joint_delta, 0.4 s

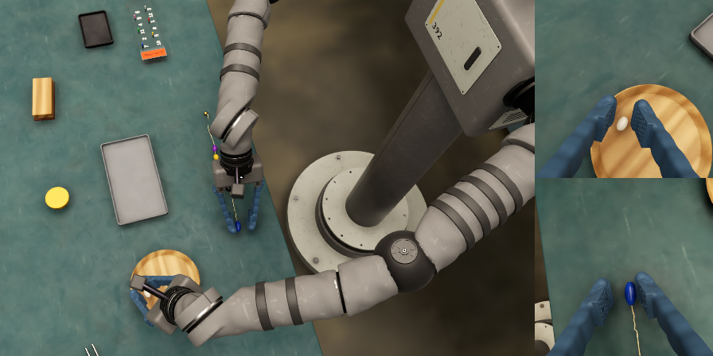R joints 68 13 -84 79 -118 65 -38, 559 129 19, 7 53 -84, 99 -13 0, 24. L joints 81 24 -102 35 -65 58 -74, 792 209 46, 36 -48 -80, -80 -60 0, 17. Camera 752 478 1203, -22 -34 -92, -94 33 10

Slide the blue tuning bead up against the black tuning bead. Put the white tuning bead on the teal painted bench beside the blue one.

R444530548530483434525497 L489492505487503499485500
